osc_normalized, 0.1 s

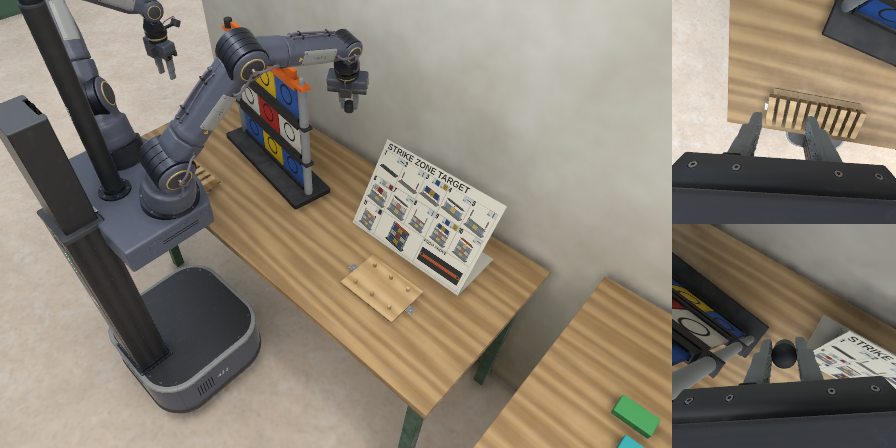R 603 -309 377, 24 15 -96, 55 -84 1, 27. L 377 342 311, 0 1 -100, 10 -100 -1, 51. Base. Camera -329 -1174 1227, 48 48 -73, 70 -71 -1

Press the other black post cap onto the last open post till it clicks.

[-0.069, 0.079, 0.132, -0.001, -0.002, 0.084, 0.79, -0.051, 0.030, -0.056, -0.001, 0.000, 0.075, 0.08, 0.000, 0.000, 0.000]
